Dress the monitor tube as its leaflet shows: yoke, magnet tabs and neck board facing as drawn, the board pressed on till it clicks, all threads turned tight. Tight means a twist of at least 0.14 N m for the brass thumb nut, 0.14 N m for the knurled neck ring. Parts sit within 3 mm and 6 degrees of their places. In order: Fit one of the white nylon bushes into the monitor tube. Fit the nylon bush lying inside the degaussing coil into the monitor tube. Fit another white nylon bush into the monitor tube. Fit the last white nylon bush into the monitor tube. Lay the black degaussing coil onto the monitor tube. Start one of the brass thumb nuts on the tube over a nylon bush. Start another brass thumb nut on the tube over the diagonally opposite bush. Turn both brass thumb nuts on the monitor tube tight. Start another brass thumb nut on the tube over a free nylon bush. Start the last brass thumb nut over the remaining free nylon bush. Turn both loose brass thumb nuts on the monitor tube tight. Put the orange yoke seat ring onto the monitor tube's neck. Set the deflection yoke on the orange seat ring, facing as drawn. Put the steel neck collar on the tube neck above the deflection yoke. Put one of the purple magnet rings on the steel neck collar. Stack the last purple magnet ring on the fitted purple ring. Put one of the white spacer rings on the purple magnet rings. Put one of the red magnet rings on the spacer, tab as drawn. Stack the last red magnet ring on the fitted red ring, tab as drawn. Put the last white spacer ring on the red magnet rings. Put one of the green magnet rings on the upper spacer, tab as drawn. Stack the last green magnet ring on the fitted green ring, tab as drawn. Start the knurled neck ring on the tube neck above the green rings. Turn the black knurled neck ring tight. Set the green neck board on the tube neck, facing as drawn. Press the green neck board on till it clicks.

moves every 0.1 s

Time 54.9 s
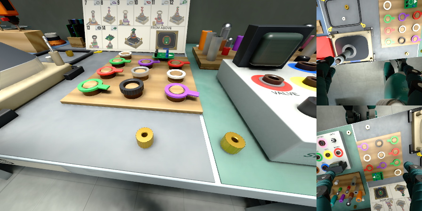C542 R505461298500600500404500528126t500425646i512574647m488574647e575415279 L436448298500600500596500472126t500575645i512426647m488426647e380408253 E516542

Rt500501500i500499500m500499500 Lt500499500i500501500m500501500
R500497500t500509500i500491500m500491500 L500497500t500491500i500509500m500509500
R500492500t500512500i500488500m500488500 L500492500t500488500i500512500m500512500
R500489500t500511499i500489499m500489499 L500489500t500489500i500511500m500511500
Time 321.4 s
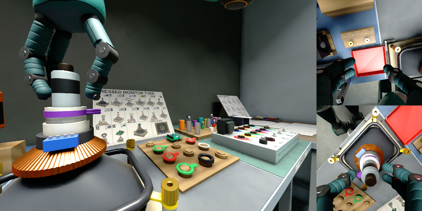C502 R470496289498600498402499520049t500467646i512533647m488532647e544438305 L410492278500600500596500528053t500536645i512466646m488465647e365449221 E493502

R517503545500503499500e521507506
R525514550501504499500e527512508
R530522548501504500500e530517509
R532527545501504500500e531519508
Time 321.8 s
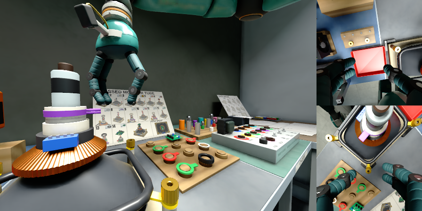C502 R480500309499600498403499525049t500467646i512533647m488533647e555443308 L410492278500600500596500528053t500536645i512466646m488465647e365449221 E493502

R534531541501504499500e530519506
R535534537501504499500e531519504
R535538532501504500500e530521503
R535540528501504500500e528519501
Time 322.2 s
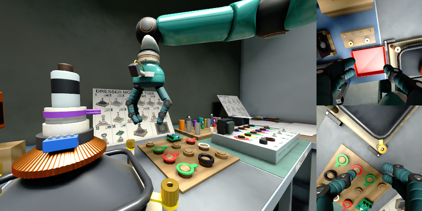C502 R496515325499600499405499531049t500467646i512533647m488533647e569452310 L410493278500600500596500528053t500536645i512466646m488465647e365449221 E493502

R532540521500503499500
R527535514501502499500
R520527508501502500500
R513519503
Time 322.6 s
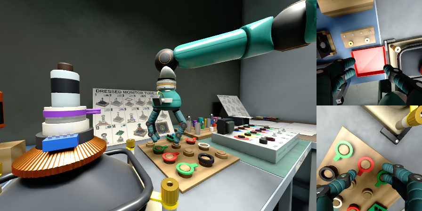C502 R508531332500600500406500535049t500467646i512533647m488533647e578459310 L410492278500600500596500528053t500536645i512466646m488465647e365449221 E493502

R506509501
R501503500
hold
hold
R500506499
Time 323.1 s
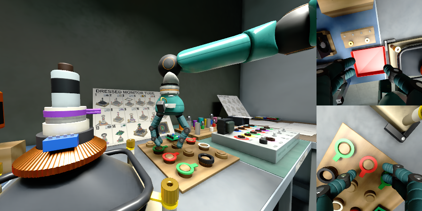C502 R509533332500600500406500535049t500467646i512533647m488533647e579461310 L410492278500600500596500528053t500536645i512466646m488465647e365449221 E493502

R500512498
R501517498
R501519499
R500516500
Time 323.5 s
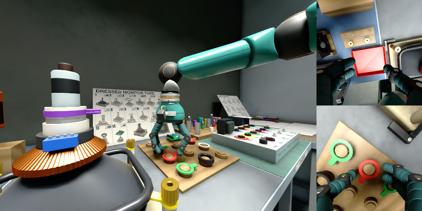C502 R509540331500600500406500535049t500467646i512533647m488533647e579464310 L410492278500600500596500528053t500536645i512466646m488465647e365449221 E493502

R500511500
hold
R500501500
R500500500t500505500i500495500m500496500
